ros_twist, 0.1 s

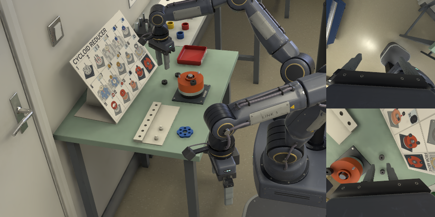R 596 -235 102, 0 0 -100, 85 -52 0, 33. L 202 461 200, 0 0 -100, 47 -88 0, 110. Base. Camera -10 1367 1186, 29 -74 -61, -95 -30 -9

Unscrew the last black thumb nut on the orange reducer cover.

right_twist: {linear: {x: -0.063, y: 0.039, z: 0.026}, angular: {x: -0.01, y: 0.00, z: -0.71}}
right_gripper: {position: 0.033}
left_twist: {linear: {x: 0.000, y: 0.000, z: 0.000}, angular: {x: 0.00, y: 0.00, z: 0.00}}
left_gripper: {position: 0.110}
cmd_vel: {linear: {x: 0.000, y: 0.000}, angular: {z: 0.00}}
